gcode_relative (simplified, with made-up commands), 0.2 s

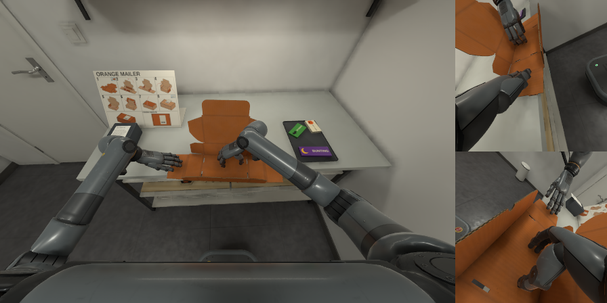R 522 -22 844, 7 -11 -99, 2 99 -11, 64, tips 16 6 124, 27 87 125, 6 87 125, -16 87 121. L 480 316 837, -6 13 -99, -43 89 14, 28, tips 57 -103 74, 33 -143 96, 6 -153 101, -22 -144 97. Base. Head 0 52. Camera 122 -1 1444, 62 0 -79, 0 -100 0

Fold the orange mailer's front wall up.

T1 G91 G1 X0.0 Y0.0 Z0.0 A0.0 B0.0 C0.0 S66.0
T2 G91 G1 X1.2 Y0.1 Z-1.4 A0.0 B0.0 C0.0 S28.1
